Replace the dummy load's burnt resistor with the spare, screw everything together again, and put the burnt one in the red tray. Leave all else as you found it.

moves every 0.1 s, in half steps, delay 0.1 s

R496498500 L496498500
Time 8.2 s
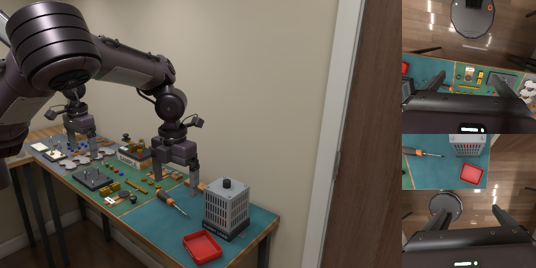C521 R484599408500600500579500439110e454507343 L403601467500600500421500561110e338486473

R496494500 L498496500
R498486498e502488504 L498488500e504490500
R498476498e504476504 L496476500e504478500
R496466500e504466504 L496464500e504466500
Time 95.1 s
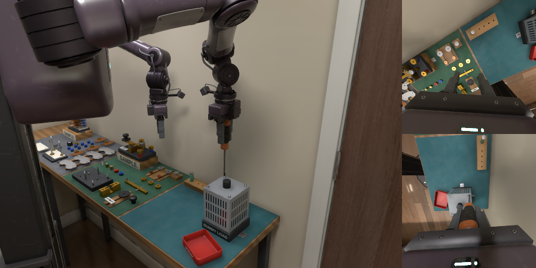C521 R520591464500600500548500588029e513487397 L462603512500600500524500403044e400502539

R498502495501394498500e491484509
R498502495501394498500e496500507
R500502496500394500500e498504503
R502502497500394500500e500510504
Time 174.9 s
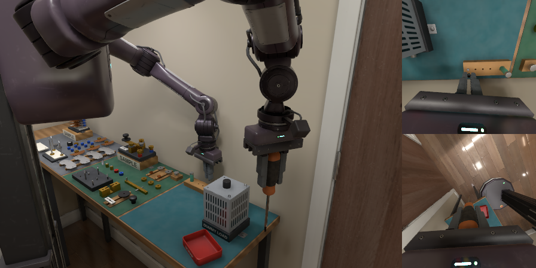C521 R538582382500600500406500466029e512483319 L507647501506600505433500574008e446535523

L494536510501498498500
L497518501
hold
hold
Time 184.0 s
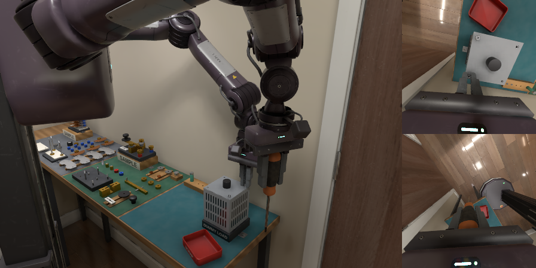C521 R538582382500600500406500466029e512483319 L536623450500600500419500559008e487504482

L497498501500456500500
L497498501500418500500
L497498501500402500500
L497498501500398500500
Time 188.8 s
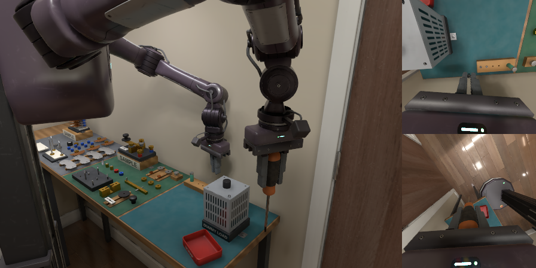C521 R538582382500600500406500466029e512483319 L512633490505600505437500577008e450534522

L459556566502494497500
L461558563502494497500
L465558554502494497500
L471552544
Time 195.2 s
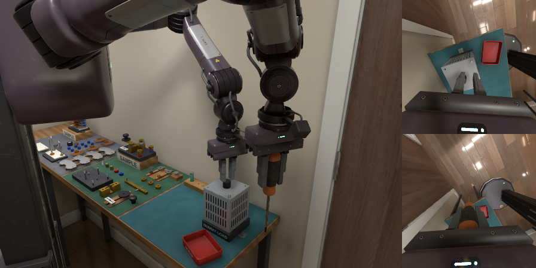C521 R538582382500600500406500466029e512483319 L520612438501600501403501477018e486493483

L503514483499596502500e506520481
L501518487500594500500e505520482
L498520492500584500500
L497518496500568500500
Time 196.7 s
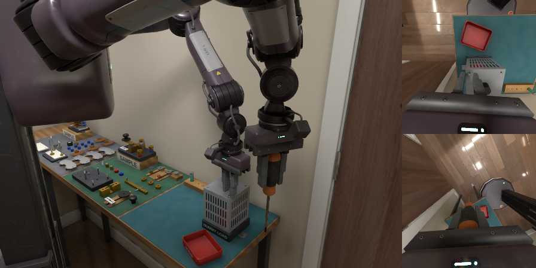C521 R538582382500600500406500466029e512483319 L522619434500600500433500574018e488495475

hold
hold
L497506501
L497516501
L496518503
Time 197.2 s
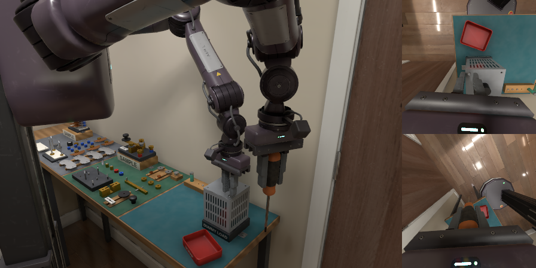C521 R538582382500600500406500466029e512483319 L522621434500600500433500574018e488497475

L498512503e502522501
L497506501e502518505
L497502501
hold
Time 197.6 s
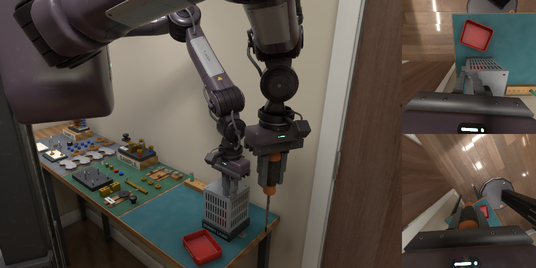C521 R538582382500600500406500466029e512483319 L522623434500600500433500574018e488500476

hold
hold
L496498503500500500482
hold
hold
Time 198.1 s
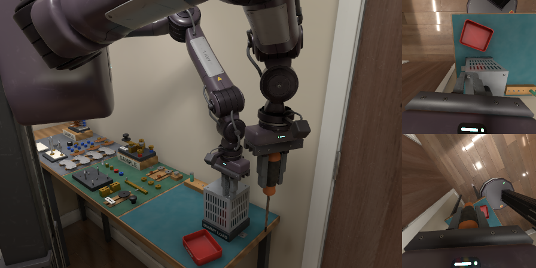C521 R538582382500600500406500466029e512483319 L522623434500600500433500574018e488499476

L497500501
hold
hold
L497500501500476500500
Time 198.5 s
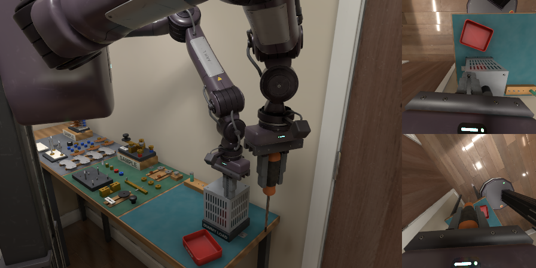C521 R538582382500600500406500466029e512483319 L522623434500600500433500574008e488499476

L497500501500434500500
L497500501500408500500
L497500501500400500500
L497500501500398500500
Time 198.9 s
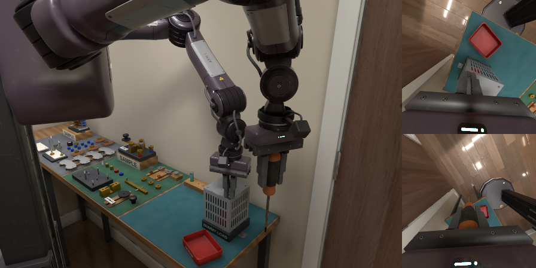C521 R538582382500600500406500466029e512483319 L522623434500600500402500522008e487505480

L497500501498396499500
L497500501499398497500
L497500501500398500500
L497500501500396500500
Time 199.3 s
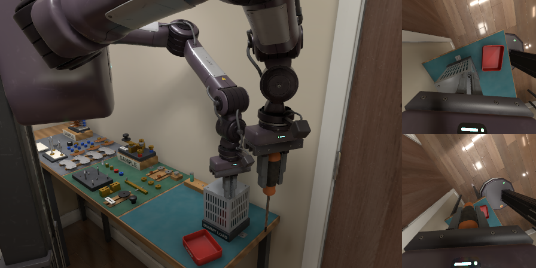C521 R538582382500600500406500466029e512483319 L522623434500600500416500446008e485513485

L497500501500398500500
L497500501500398500500
L497500501500398500500
L497500501501398498500
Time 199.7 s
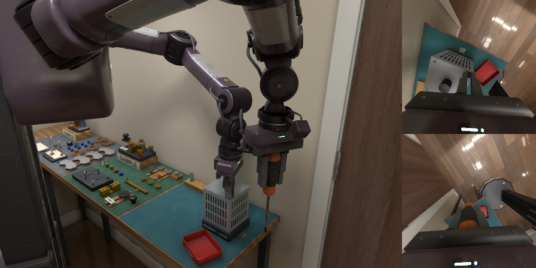C521 R538582382500600500406500466029e512483319 L522623434500600500479500402008e483520487

L497500501501398498500
L497500501498398499500
L497500501498400499500
L497500501500400500500e492522498
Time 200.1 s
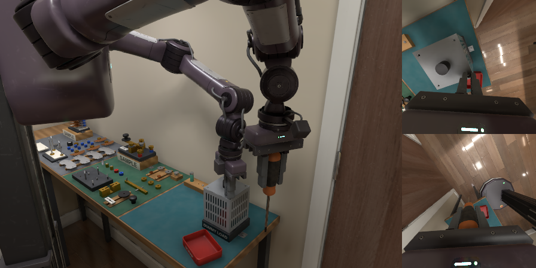C521 R538582382500600500406500466029e512483319 L522623434500600500554500416008e480527489

L497500501500398500500
L496500503500398500500e495512497
L496500503500398500500e497506496
L496500503500398500500e502498497
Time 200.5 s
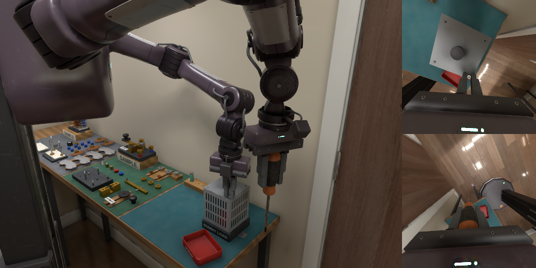C521 R538582382500600500406500466029e512483319 L522623434500600500598500478008e478530489

L496500503500398500500e505496496
L496500503500398500500e503500495
L496500503500400500500e500504496
L496498503500400500500e500500496
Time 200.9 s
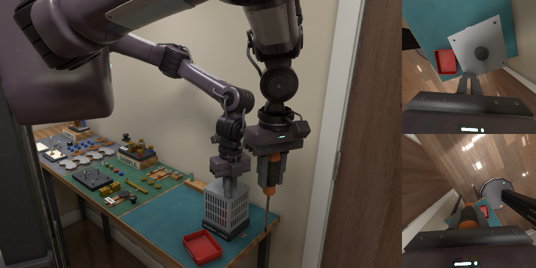C521 R538582382500600500406500466029e512483319 L522623434500600500584500554008e478530489

L496498503500398500500e505492496
L496496503500398500500e505494496
L496494503500398500500e502500497
L497494501500398500500
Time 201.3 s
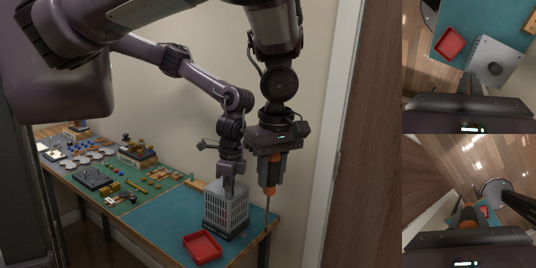C521 R538582382500600500406500466029e512483319 L522622434500600500522500598008e479529489

L497494501500400500500
L497496501500422500500
L497498501500464500500
L497498501501492498500
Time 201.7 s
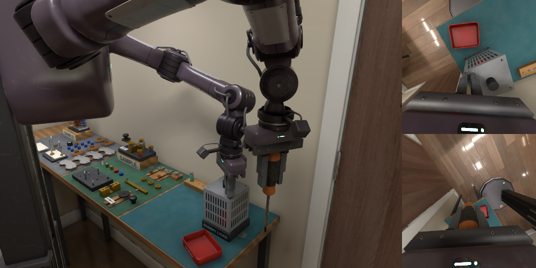C521 R538582382500600500406500466029e512483319 L522622434499600500467500595008e477533489

L497498501
hold
L496486503e509482500
L496464503e512468507
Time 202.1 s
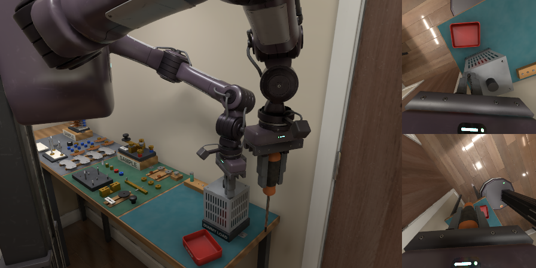C521 R538582382500600500406500466029e512483319 L522621434500600501467500594008e477532490

L493452512e511458517
L488454530500498500500e508448532
L481468551500494500500e497446546
L473488574500492500500e480464560
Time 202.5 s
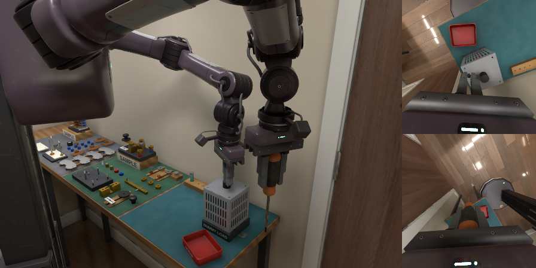C521 R538582382500600500406500466029e512483319 L520612440501600501465500594008e478521497

L469508588501492498500
L467524592501492498500
L468532590501494498500
L469536588501494498500
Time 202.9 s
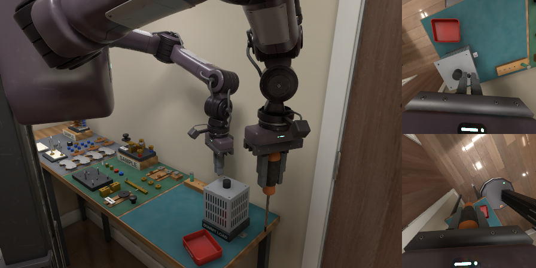C521 R538582382500600500406500466029e512483319 L513616460502600501460500592008e468521512

L470540586501492498500
L470544584502492497500
L471546585502492497500
L472548583501492498500
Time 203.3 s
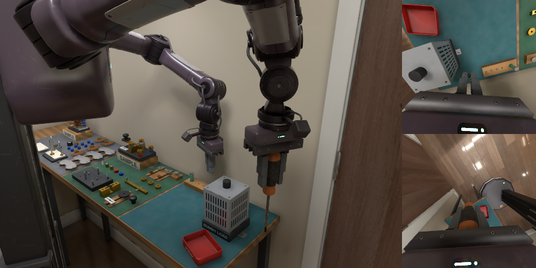C521 R538582382500600500406500466029e512483319 L507626479503600502454499589008e456523523

L472550583501492498500
L472552580502494497500
L472554578500494496500
L473556577499494497500e474510511
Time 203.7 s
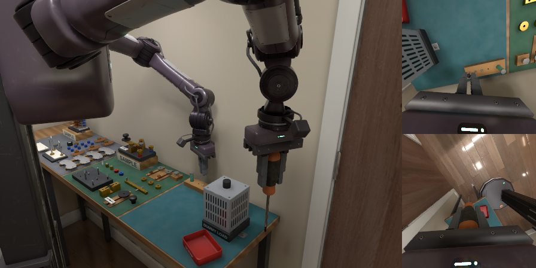C521 R538582382500600500406500466029e512483319 L501638497505600503450500586008e446526528

L476554569501494498500e485510503
L480554560501494498500
L486548542501496498500
L492538518
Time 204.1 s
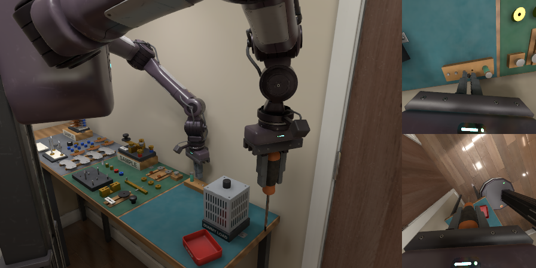C521 R538582382500600500406500466029e512483319 L497651511506600504446500584008e443529528

L496524503
hold
hold
hold
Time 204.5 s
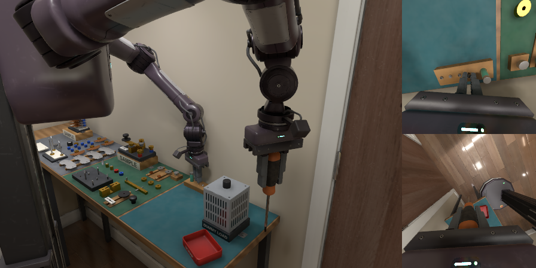C521 R538582382500600500406500466029e512483319 L497654511506600504446500584008e443531527

hold
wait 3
L499498497
hold
hold
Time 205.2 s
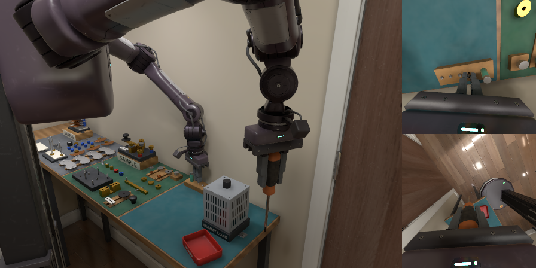C521 R538582382500600500406500466029e512483319 L497654511506600504446500584008e443531527

hold
L497502501
L497504501
L498504499
L498504499
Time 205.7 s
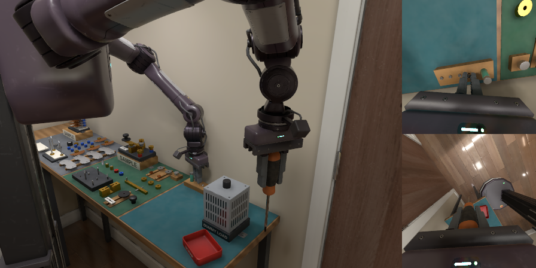C521 R538582382500600500406500466029e512483319 L497655511506600504446500584008e443531527

L498504499
L498504499
hold
hold
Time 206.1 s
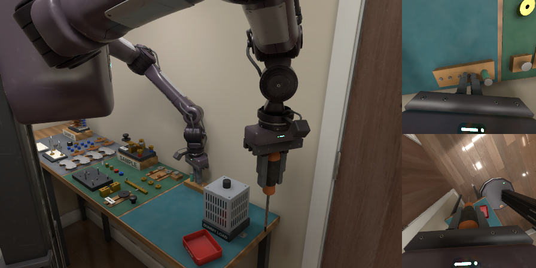C521 R538582382500600500406500466029e512483319 L497656511506600504446500584008e444532526

hold
L498502499
L498506499500500500510
L498504499500500500506
hold
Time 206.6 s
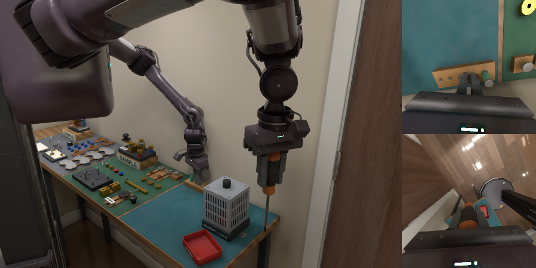C521 R538582382500600500406500466029e512483319 L497657511506600504446500584012e444533526

L497500501
L497494501
L498472499
L498448499500500500528
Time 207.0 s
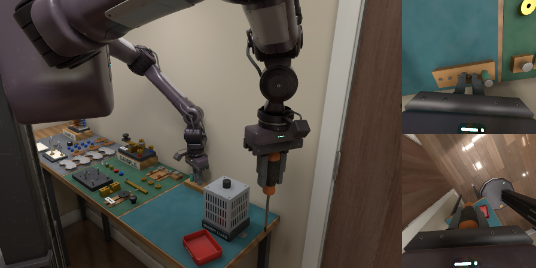C521 R538582382500600500406500466029e512483319 L497654511506600504446500584014e443531527

L499434497e491464520
L501432489500504500500e497462517
L512436466500514500500
L519442442501524503500
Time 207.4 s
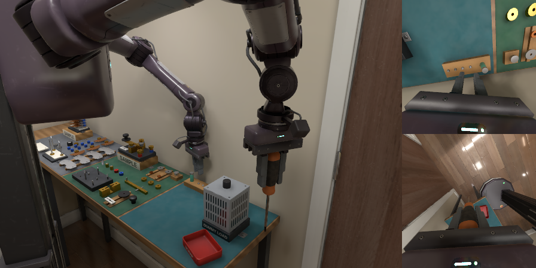C521 R538581382500600500406500466029e512483319 L499640508506600503450500587036e441524531

L527444423500530504500
L531446415500532504500
L532450413501534503500e560490469
L532454410501536503500e566486463
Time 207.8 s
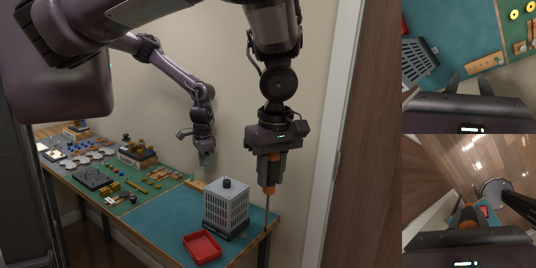C521 R538582382500600500406500466029e512483319 L506628490504600502473499596042e451521527

L532456410500536504500
L532456410500536504500
L532458410498538503500
L533462408498538503500
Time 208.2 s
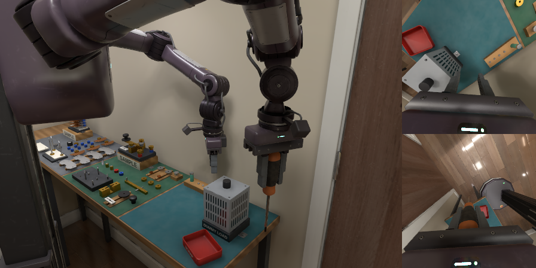C521 R538582382500600500406500466029e512483319 L513619470502600501502499600042e465519517

L532470410499536502500e562488434
L529476415499534502500e556486433
L522490436499526502500
L513504459499516502500
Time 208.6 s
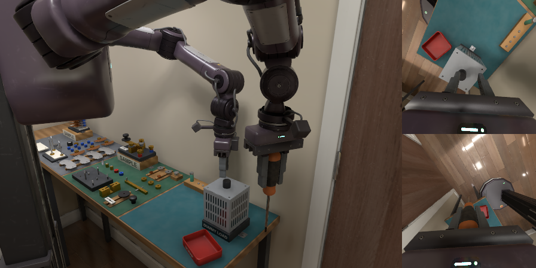C521 R538582382500600500406500466029e512483319 L520614451500600500527500596042e476516503

L503506483500508500500
hold
L496500503
hold
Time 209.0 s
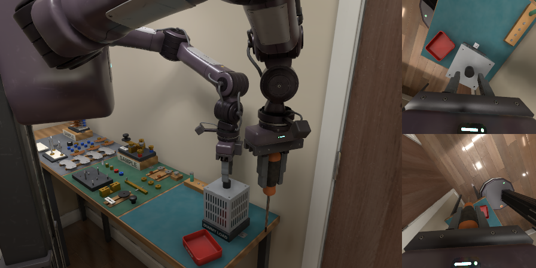C521 R538582382500600500406500466029e512483319 L521615449500600501530500595042e477517501

L497502501
L497518501
L497534501
L496536503
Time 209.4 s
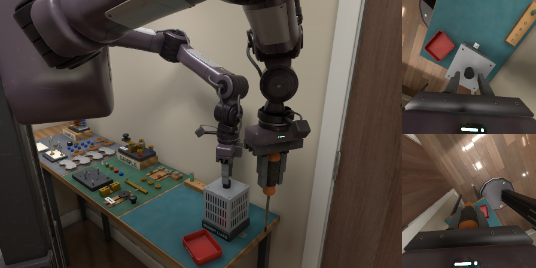C521 R538582382500600500406500466029e512483319 L521619449500600500530500595042e477519500

L498526503
L496514503498500499500
hold
hold
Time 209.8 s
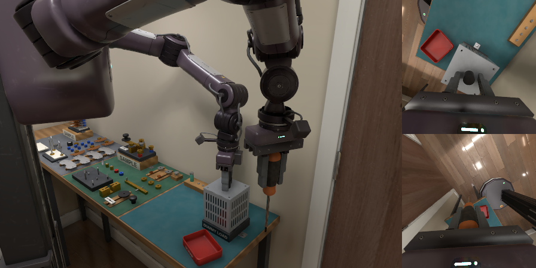C521 R538582382500600500406500466029e512483319 L521623449500600500530500595042e477521500

hold
L497498501500500500460
L497498501500500500460
L497498501500500500460
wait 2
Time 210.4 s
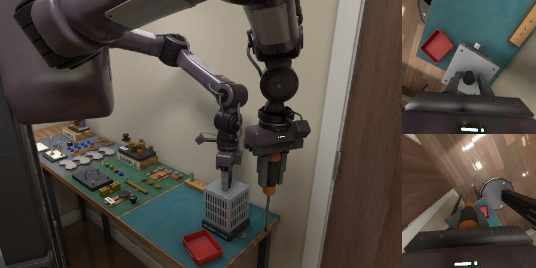C521 R538582382500600500406500466029e512483319 L521623449500600500530500595035e477521499

L497500501500500500465
hold
hold
L497486501
L497462501
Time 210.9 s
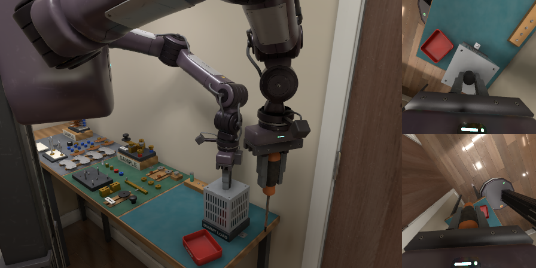C521 R538582382500600500406500466029e512483319 L521623449500600500530500595025e477521499

L499434502
L496410503e502452517
L496396503e507424513
L496394500e512402502
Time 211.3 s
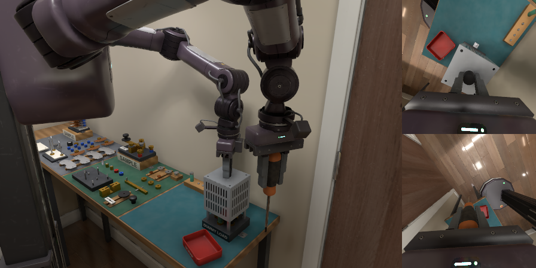C521 R538582382500600500406500466029e512482319 L521607449500600500530500595025e477510503

L493406501e504404500
L484422500e496418503
L461436504e485428510
L433450506e475432520
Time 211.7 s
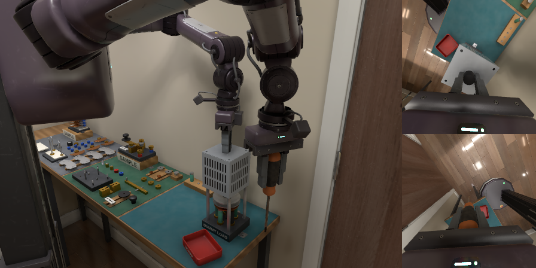C521 R538581382500600500406500466029e512483319 L519588449500600500530500595025e476490505

L408466509e468458533
L398482507e469482535
L396508506
L403532506
